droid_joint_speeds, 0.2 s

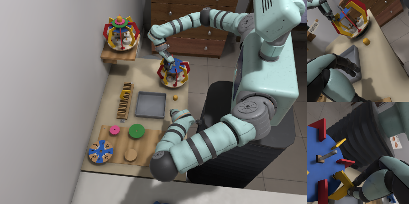R joints 49 54 -51 90 147 -111 -82, 398 -196 153, 6 25 -97, -89 45 6, 0, tips 13 32 105, 14 44 106, 5 35 55. L joints 67 55 -103 132 29 -50 75, 290 76 91, 0 0 -100, -50 87 0, 65, tips 13 0 105, 18 -78 106, 4 -78 105. Torso joints 315. Base. Camera 243 674 1082, 15 -56 -81, -97 -25 0

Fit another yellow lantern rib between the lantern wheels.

[-0.02, 0.00, 0.00, 0.00, -0.02, 0.01, -0.02, 1.00, 0.000, 0.000, 0.000, 0.000, 0.000, 0.000, 0.000, 0.000, 0.000, 0.00, 0.00, 0.00, 0.00, 0.00, 0.00, 0.00, 0.19, 0.000, 0.000, 0.000, 0.000, 0.000, 0.000, 0.000, 0.000, 0.000, 0.000, 0.000, 0.000, 0.00]
